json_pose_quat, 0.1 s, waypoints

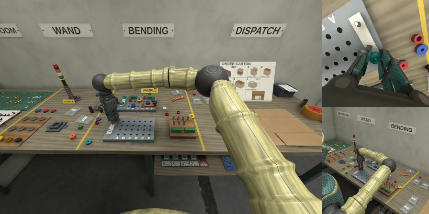R 630 352 838, 0 0 -100, 59 81 1, 27. Base. Head 7 37. Camera 137 10 1323, 79 10 -60, 12 -99 0
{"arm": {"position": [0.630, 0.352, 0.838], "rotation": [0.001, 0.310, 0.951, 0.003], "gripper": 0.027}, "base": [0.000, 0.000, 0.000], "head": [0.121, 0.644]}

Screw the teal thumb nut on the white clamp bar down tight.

{"arm": {"position": [0.629, 0.352, 0.837], "rotation": [0.002, 0.669, 0.743, 0.002], "gripper": 0.021}}
